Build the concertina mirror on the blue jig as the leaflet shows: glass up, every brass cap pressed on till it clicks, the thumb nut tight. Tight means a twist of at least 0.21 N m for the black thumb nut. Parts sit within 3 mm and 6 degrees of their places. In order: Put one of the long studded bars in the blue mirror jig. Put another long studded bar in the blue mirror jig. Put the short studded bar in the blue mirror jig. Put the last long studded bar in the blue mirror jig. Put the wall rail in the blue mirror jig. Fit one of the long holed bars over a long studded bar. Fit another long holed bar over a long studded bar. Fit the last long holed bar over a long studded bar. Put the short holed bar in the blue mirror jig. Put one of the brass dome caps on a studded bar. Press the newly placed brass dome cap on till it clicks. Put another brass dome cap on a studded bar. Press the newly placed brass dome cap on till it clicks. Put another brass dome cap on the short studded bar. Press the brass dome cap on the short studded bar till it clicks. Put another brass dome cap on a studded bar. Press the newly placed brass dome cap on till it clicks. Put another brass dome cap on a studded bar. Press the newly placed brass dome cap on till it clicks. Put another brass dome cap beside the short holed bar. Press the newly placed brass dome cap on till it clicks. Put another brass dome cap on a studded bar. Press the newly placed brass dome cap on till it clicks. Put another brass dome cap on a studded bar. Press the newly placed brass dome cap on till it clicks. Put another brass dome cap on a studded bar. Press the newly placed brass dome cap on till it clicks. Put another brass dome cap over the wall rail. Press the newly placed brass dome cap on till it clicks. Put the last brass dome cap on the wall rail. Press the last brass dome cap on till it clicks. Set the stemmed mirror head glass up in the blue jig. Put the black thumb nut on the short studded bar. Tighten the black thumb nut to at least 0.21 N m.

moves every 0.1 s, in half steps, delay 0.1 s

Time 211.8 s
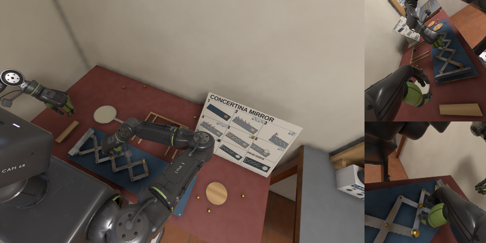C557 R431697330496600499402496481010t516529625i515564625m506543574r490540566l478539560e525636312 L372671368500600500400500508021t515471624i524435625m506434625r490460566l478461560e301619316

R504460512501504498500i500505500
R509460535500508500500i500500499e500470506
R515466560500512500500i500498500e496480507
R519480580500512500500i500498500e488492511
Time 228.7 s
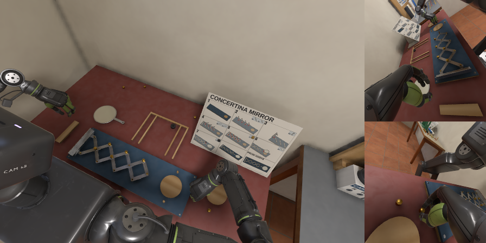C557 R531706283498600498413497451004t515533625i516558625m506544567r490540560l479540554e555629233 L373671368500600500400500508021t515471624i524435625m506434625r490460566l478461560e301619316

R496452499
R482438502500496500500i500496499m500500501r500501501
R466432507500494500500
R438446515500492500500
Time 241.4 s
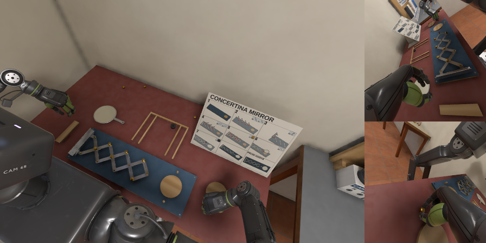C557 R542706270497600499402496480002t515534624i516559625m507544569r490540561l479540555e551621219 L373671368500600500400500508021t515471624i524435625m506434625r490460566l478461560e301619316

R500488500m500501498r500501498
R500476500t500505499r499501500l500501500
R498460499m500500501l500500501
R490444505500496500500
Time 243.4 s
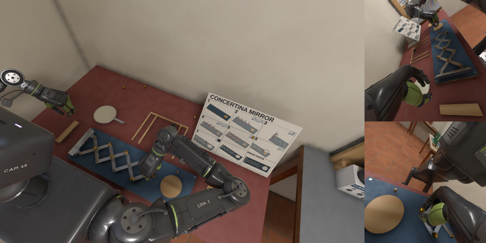C557 R477688304498600497434497425003t515533625i516559625m507544568r490541560l478540554e547646279 L373671368500600500400500508021t515471624i524435625m506434625r490460566l478461560e301620316

R406500546501474503500
R414504542499476502500
R429512535502480501500t502507498i501494499
R447522524502484501500t501506498i500495499
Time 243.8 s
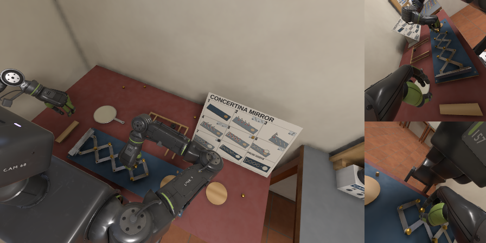C557 R457689314498600496449496414003t515533625i516559625m507544568r490541560l478540554e530649303 L372671368500600500400500508021t515471624i524435625m506434625r490460566l478461560e301619316

R470530513502488501500
R488526504502492501500t501505499i501494498
R498514499
hold
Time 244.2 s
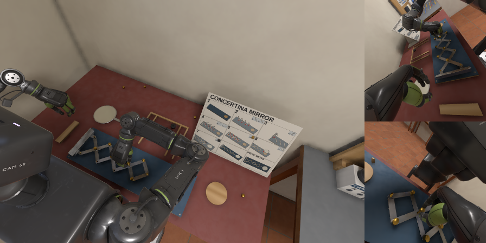C557 R449695318499600497458497409003t515534624i516559626m507544568r490541560l478540554e521652309 L372671368500600500400500508021t515471624i524435625m506434625r490460566l478461560e301619316

R501498498
hold
hold
hold
R501498496
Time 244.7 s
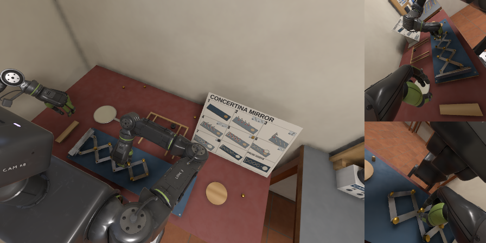C557 R449695318499600497458497409003t515533625i516558625m507544568r490541560l478540554e521653309 L372671368500600500400500508021t515471624i524435625m506434625r490460566l478461560e301619316

R502498494
hold
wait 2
R501500498
R499502497
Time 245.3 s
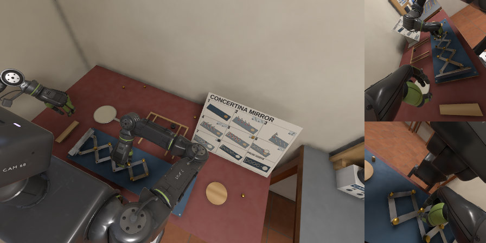C557 R449695318499600497458497409003t515533625i516558625m507544568r490541560l478540554e521653309 L373671368500600500400500508021t515471624i524435625m506434625r490460566l478461560e301619316

R497506497
R496508499
R496508499
R499508497
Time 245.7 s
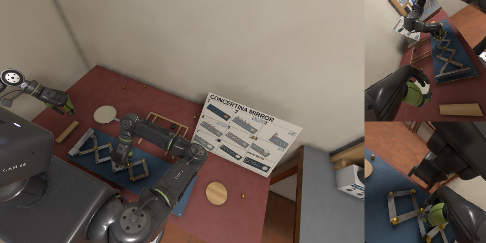C557 R448697318499600497458497409003t515533625i516558625m507544568r490541560l478540554e520653309 L373671368500600500400500508021t515471624i524435625m506434625r490460566l478461560e301619316

R501508496
R501508496
R501506498
R501504498
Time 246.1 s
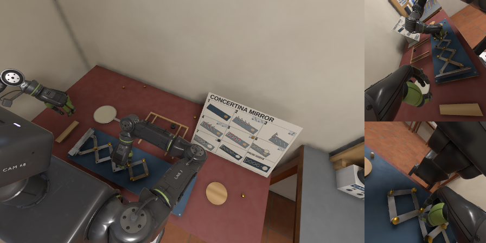C557 R448699318499600497458497409003t515533625i516558625m507544568r490541560l478540554e520654308 L373671368500600500400500508021t515471624i524435625m506434625r490460566l478461560e301619316

R501504498
hold
hold
hold
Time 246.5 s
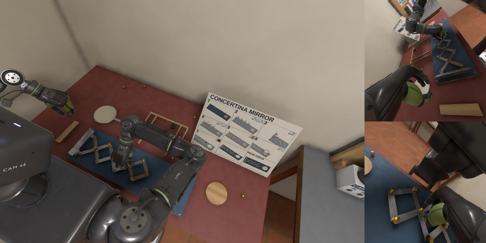C557 R448700318499600497458497409003t516533625i516558625m507544568r490541560l478540554e520655308 L373671368500600500400500508021t515471624i524435625m506434625r490460566l478461560e301619316

Rt500504499i500497499
R501500498t500501500i500499500
Rt500498500i500502500
Rt500496500i500504500
Rt500495500i500505500
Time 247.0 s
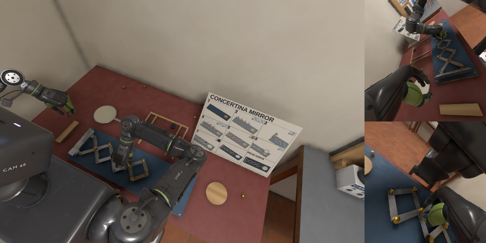C557 R448700318499600497458497409005t515532625i516559626m507544568r490541560l478540554e520655308 L373671368500600500400500508021t515471624i524435625m506434625r490460566l478461560e301619316

Ri499503500
Rt500499500i499502500m500500502r500500502l500500502
Rm500499504r500498503
Rt500501499r501498503
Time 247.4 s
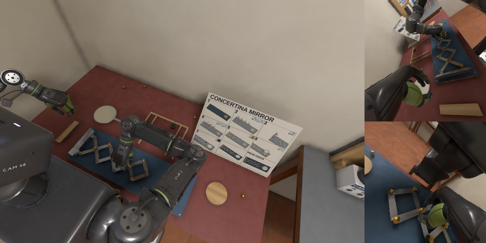C557 R448700318499600497458497409011t515528625i515563625m507544568r490541560l478540555e520655308 L372671368500600500400500508021t515471624i524435625m506434625r490460566l478461560e301619316

Rm499499503r500499503l500500502
R501494498m499500502r500500502
R502486501m499500502l500500502
R505480504m500501502r500501502
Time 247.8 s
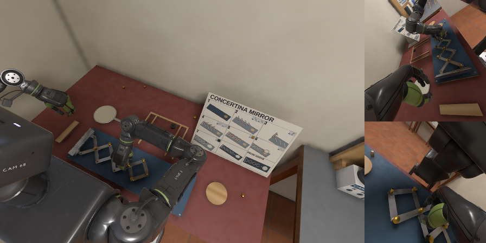C557 R448700318499600497458497409010t515529624i515564625m506543572r490539564l478540557e520655308 L373671368500600500400500508021t515471624i524435625m506434625r490460566l478461560e301619316

R509482511
R511486518
R511494518t500501500l501499501
R509500511
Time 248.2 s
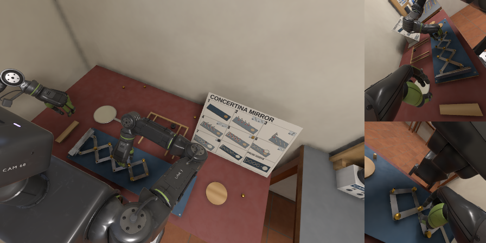C557 R449696321499600497458497409010t515529624i515564625m506543574r490540566l478540558e520653309 L373671368500600500400500508021t515471624i524435625m506434625r490460566l478461560e301619316

R505502504
R503504499
R501506498
R501510498
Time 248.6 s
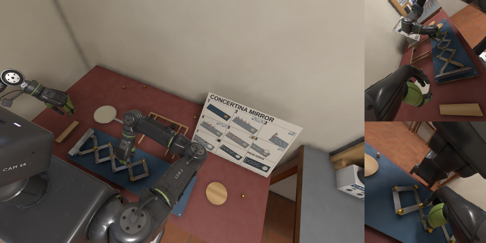C557 R450697323499600497458497409009t516530624i515564625m506543574r490540566l479539559e520653309 L373671368500600500400500508021t515471624i524435625m506434625r490460566l478461560e301619316

R501514498i500501500
R501516498e500500500
hold
Ri499503501
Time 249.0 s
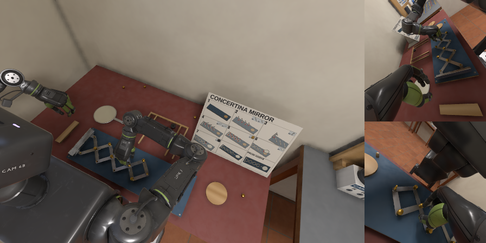C557 R450697322498600496458496409008t516530624i516562624m506543574r490540566l479539559e520653310 L372671368500600500400500508021t515471624i524435625m506434625r490460566l478461560e301619316

Ri499504501
Ri499504502
R503510499i499505502
R503498499
R505486498503502499500t499496500i498509502
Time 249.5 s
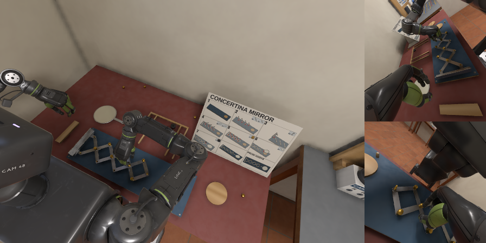C557 R450697322498600496458496409008t515530624i516562625m506543574r490540566l479539559e520652310 L372671368500600500400500508021t515471624i524435625m506434625r490460566l478461560e301619316

R510468495500508500500i499509501
R524456491500514500500i500502499
R551462481502520501500t500499500i501498499
R576474475500526500500
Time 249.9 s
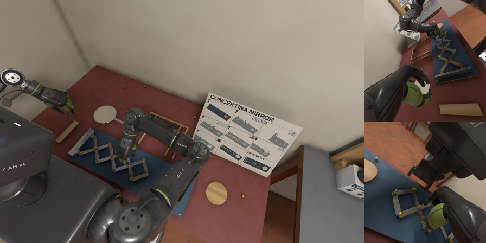C557 R453692322499600497453496412016t515526624i515571626m506544574r490540566l479539559e524650308 L372671368500600500400500508021t515471624i524435625m506434625r490460566l478461560e301619316

R593486470500530500500
R600494469500530500500
R600498469500530500500e572476400
R599500470498532499500
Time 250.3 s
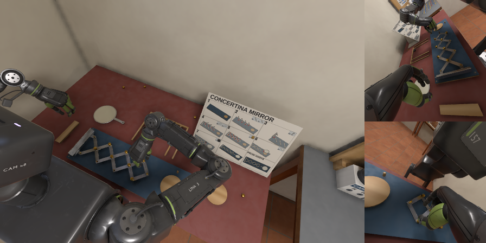C557 R471688317498600498436497423015t515526624i515568626m506544574r490540566l479539559e540647291 L373671368500600500400500508021t515471624i524435625m506434625r490460566l478461560e301619316

R599500470498532499500
R600500469500532500500
R600500469500532500500
R600500469498530499500
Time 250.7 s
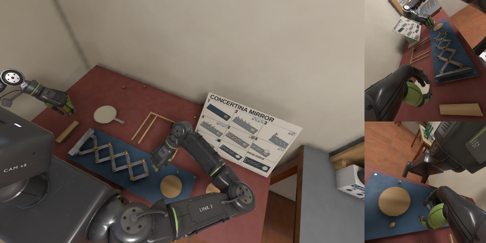C557 R492688311497600498419496441015t515526624i515568626m506544574r490540566l479539559e552642268 L372671368500600500400500508021t515471624i524435625m506434625r490460566l478461560e301619316

R600500469498530499500
R599498470501532498500
R599498470501532498500
R599500470500530500500
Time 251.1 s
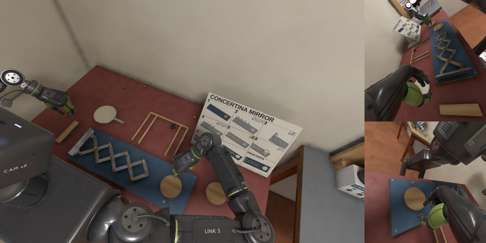C557 R514688304496600499408496461015t515526624i515568626m506544574r490540566l479539559e556635248 L373671368500600500400500508021t515471624i524435625m506434625r490460566l478461560e301619316

R599500470498530499500
R599500470499532497500
R599500470501532498500
R599498470500532500500
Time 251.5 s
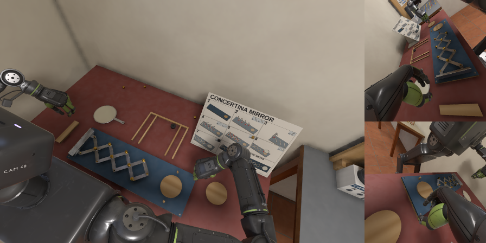C557 R536688298497600499401496484015t515526624i515568626m506544574r490540566l479539559e555629235 L373671368500600500400500508021t515471624i524435625m506434625r490460566l478461560e301619316

R599498470500532500500
R599500470498532499500
R599500470499530497500
R598502472501530498500
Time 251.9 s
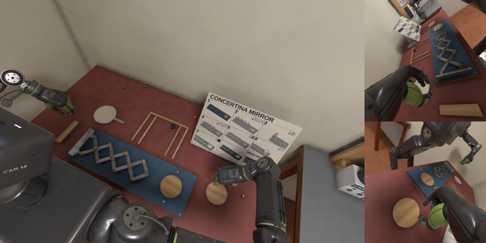C557 R557688292496600500400496508015t515526624i515568626m506544574r490540566l479539559e554626229 L373671368500600500400500508021t515471624i524435625m506434625r490460566l478461560e301619316

R599506470501532498500
R587518473498530499500
R566534480498526499500e505510523
R542544489499520497500
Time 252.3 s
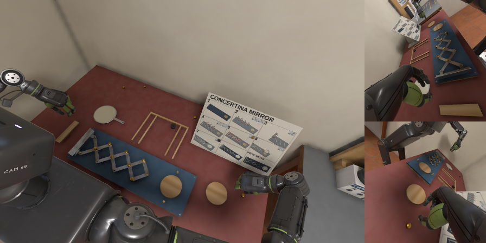C557 R578690286496600501405496531015t515526624i515568626m506543574r490540566l479539559e555628231 L373671368500600500400500508021t515471624i524435625m506434625r490460566l478461560e301619316

R521542494501514498500
R505534498501508498500
R500518500501504498500
hold
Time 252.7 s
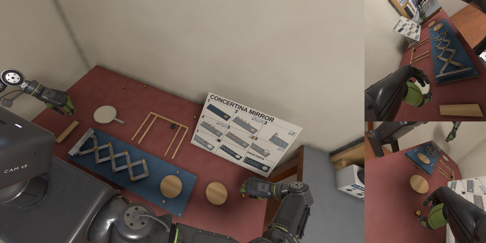C557 R584699284497600501409496541015t515526624i515568626m506543574r490540566l479539559e555630234 L373671368500600500400500508021t515471624i524435625m506434625r490460566l478461560e301619316

hold
hold
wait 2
R497496501
hold
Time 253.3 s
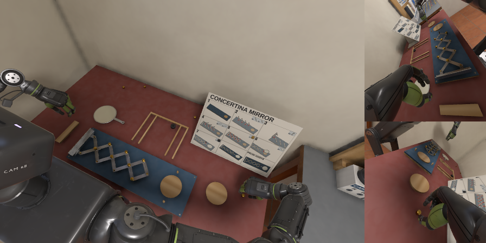C557 R584700285497600501409497542015t515526624i515568626m506543574r490540566l479539559e555630234 L373671368500600500400500508021t515471624i524435625m506434625r490460566l478461560e301619316

hold
hold
R498504499
R497516501
R497526501
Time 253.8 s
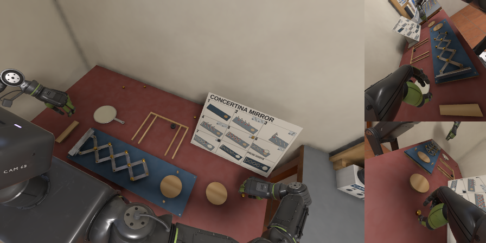C557 R584700285497600501409497542015t515526624i515568626m506543574r490540566l479539559e555630234 L373671368500600500400500508021t515471624i524435625m506434625r490460566l478461560e301619316

R499528502
R498524499
R498516499
R498510499
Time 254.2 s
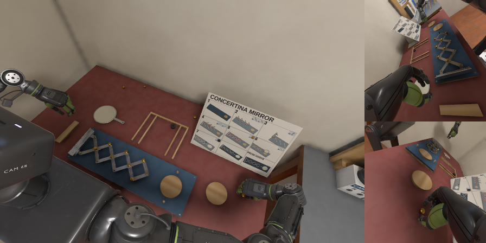C557 R584706285497600501409497542015t515526624i515568626m506543574r490540566l479539559e555633236 L373671368500600500400500508021t515471624i524435625m506434625r490460566l478461560e301619316

R498508499
R498504499
hold
R500502500t500504501i500494500
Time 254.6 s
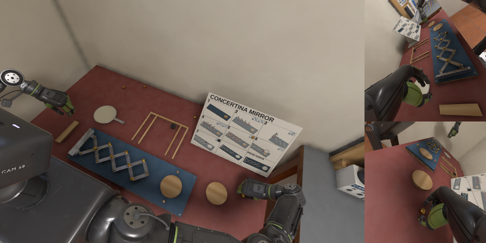C557 R584706285498600501409497542015t515526624i515568626m506543574r490540566l479539559e555633236 L373671368500600500400500508021t515471624i524435625m506434625r490460566l478461560e301619316

hold
R498500499t500504500i500494500
Rt500506500i500494500
Rt500507499i500494500
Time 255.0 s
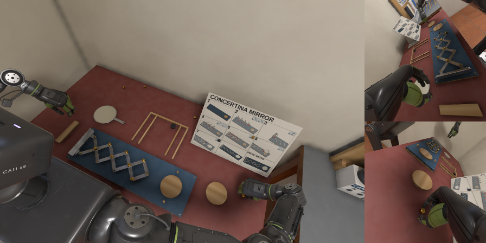C557 R584706285498600501409497542010t515528625i515562626m506543574r490540566l479539559e555633236 L373671368500600500400500508021t515471624i524435625m506434625r490460566l478461560e301619316

Ri500494500
R497500501t500507499i501493499
Rt501505499i501496499
Rt501509498i501492497m500500498r500500498l500500498
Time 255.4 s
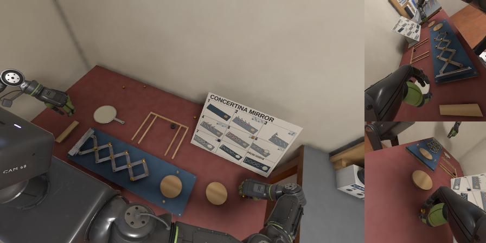C557 R584706285497600501409497542004t515531625i516558626m506543574r490540566l479539559e555633236 L373671368500600500400500508021t515471624i524435625m506434625r490460566l478461560e301619316

Rt501511497i502491497m500500497r500500497
Rt501512497i502490497m500500497l501500497
Rm500500497r500500497
Rm500500497r500500497l501501498
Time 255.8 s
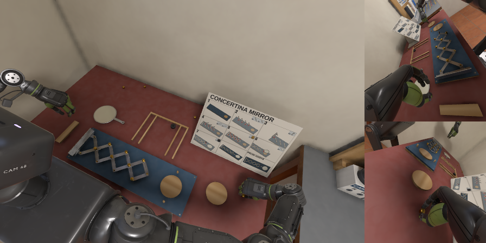C557 R584706285497600501409497542003t515532625i517557626m506544571r490540563l479539557e555633236 L373671368500600500400500508021t515471624i524435625m506434625r490460566l478461560e301619316

Rm500500497l501501498
Rm500500497r500500497l500500498
R500496500m500500497l500500498
R498490499
R498476499m500500497r500501497l500501498
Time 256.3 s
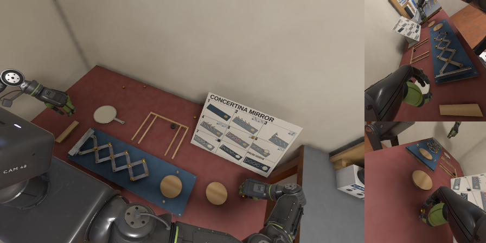C557 R584706285497600501409497542003t515532625i517557626m506544567r490540560l479540554e555633236 L373671368500600500400500508021t515471624i524435625m506434625r490460566l478461560e301619316

R498460499
R491444501500496500500
R472432503498492499500i501489496m500501498r500501499l500501499
R448434510500488500500
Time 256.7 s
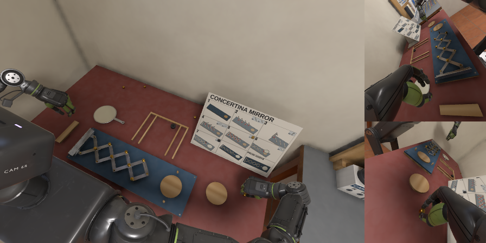C557 R583699285497600501409497541003t515533625i517557626m506544564r490541557l479541552e555630233 L373671368500600500400500508021t515471624i524435625m506434625r490460566l478461560e301619316

R420454513500484500500
R401474517499482502500t502511497r499501499
R394488519499482502500
R392496520501482503500
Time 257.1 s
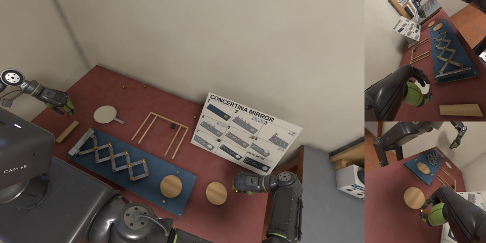C557 R568689288498600500405498531004t515532625i516557626m506545563r490542557l478542551e553624226 L373671368500600500400500508021t515471624i524435625m506434625r490460566l478461560e301619316

R392498518501482503500
R392498518499482502500
R392500518500482500500
R392500520502482501500
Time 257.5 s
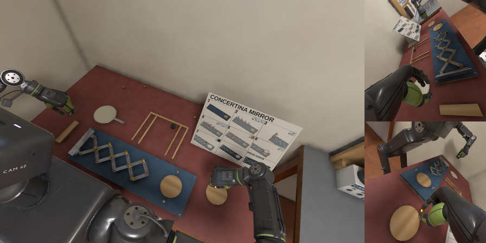C557 R545688292497600500402497517004t515532625i516557626m506545563r490542556l478542551e552622223 L373671368500600500400500508021t515471624i524435625m506434625r490460566l478461560e301619316

R394498519501482503500
R394498519501482503500
R394498519500482500500
R394498519500482500500e512526553
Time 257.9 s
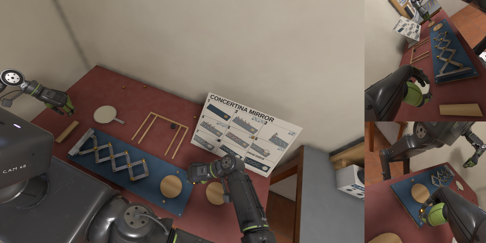C557 R522688296497600500400497504004t515532625i516557626m506545563r490542556l478542551e554625227 L373671368500600500400500508021t515471624i524435625m506434625r490460566l478461560e301619316

R394498519501482503500e509534560
R394498519501482503500e508538570
R395498517499482502500e504544580
R394496519500482500500
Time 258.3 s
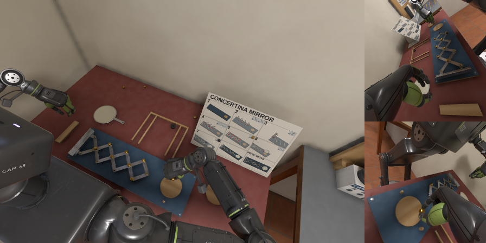C557 R499689300497600499401497490004t515532625i516557626m506545563r490542556l478542551e556633240 L373671368500600500400500508021t515471624i524435625m506434625r490460566l478461560e301619316

R394498519502482501500
R394498519502482501500
R395498517501482503500
R395498517499482502500
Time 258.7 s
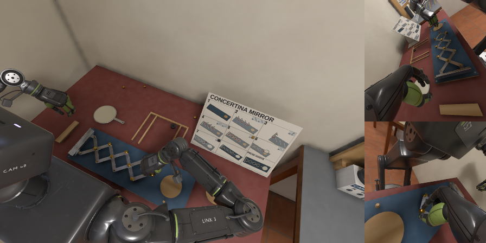C557 R476688304498600499403497476004t515532625i516557626m506545563r490542556l478542551e553644262 L373671368500600500400500508021t515471624i524435625m506434625r490460566l478461560e301619316

R395498517500482500500
R395498517502482501500
R395498517502482501500e425520608
R402502515501484503500e419514595
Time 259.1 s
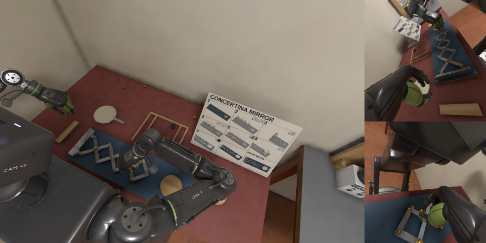C557 R452688308498600498407497463004t515532625i516557626m506545563r490542556l478542551e540652288 L372671368500600500400500508021t515471624i524435625m506434625r490460566l478461560e301619316

R416510511501486503500
R438520508502488501500
R463528504502492501500
R483528500501494503500
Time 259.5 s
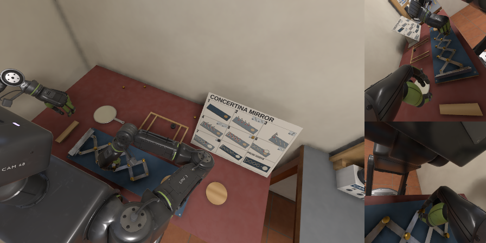C557 R434691311498600498412497453004t515532625i516557626m506545563r490542556l478542551e525655304 L372671368500600500400500508021t515471624i524435625m506434625r490460566l478461560e301619316

R496516499
R501504498
hold
hold
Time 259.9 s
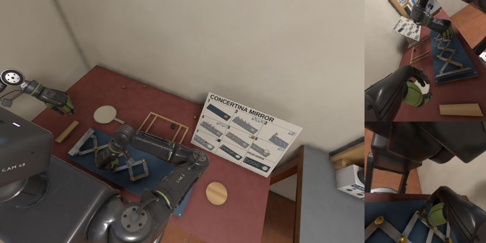C557 R432695312497600498413496451004t515532625i516557626m506545563r490542556l478542551e522658304 L373671368500600500400500508021t515471624i524435625m506434625r490460566l478461560e301619316

hold
hold
R503498497
R504498495
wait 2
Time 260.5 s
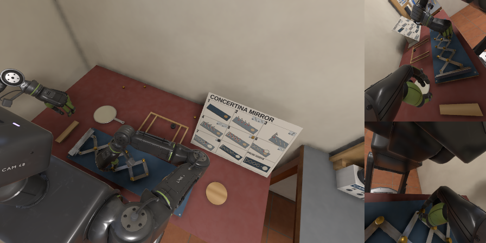C557 R432695311497600498413496451004t515532625i516557626m506545563r490542556l478542551e523658304 L372671368500600500400500508021t515471624i524435625m506434625r490460566l478461560e301619316

hold
R500502500
R500506500
R500508500
R500508500
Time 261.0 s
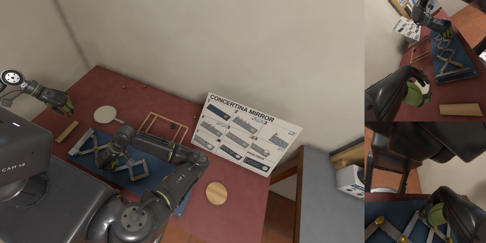C557 R432696312497600498413496451004t515532625i516557626m506545563r490542556l478542551e523658304 L372671368500600500400500508021t515471624i524435625m506434625r490460566l478461560e301619316

R498510499
R499510497
R501508498
R503508499
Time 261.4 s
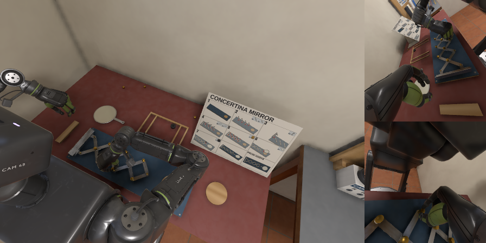C557 R431698312497600498413496451004t515532625i516557626m506545563r490542556l478542551e522659304 L372671368500600500400500508021t515471624i524435625m506434625r490460566l478461560e301619316

R503508497
R503496497
hold
hold
